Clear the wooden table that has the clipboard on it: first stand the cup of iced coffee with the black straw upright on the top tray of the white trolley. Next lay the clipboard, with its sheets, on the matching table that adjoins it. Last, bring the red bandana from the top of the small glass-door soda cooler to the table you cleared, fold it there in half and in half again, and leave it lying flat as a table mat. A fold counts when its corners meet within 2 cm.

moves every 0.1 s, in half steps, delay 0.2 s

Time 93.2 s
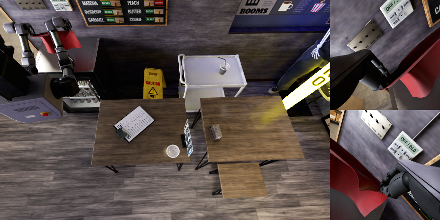C564 R295761562496598520464480591000t514537624i521550625m505552625r489547622l472548610e319764467 L229761547495598520507520402000t515466624i521451625m505451625r489453622l472452609e252764452

B510466463
B511460456
B512454449
B513448443
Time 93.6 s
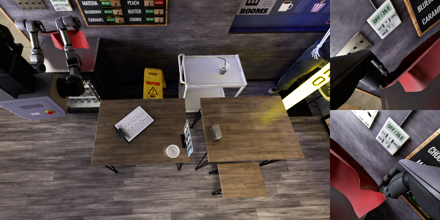C564 R322761568497598520472480594000t514537624i521550625m505552625r489547622l472548610e340764471 L255761559497598520498520402000t515466624i521451625m505451625r489453622l472452609e272764463

B514443437
B515438432
B516435428
B517432426
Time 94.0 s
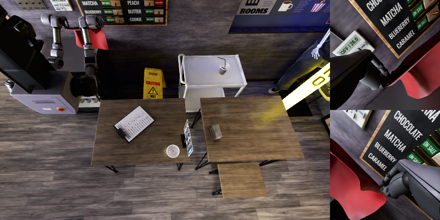C564 R376761572501598521488480597000t514538624i521550625m505552625r489547622l472548610e379764473 L308761574500598520481520404000t515466624i521451625m505451625r489453622l472452609e310764478

B517429421
B517426419
B517425418
B518425418
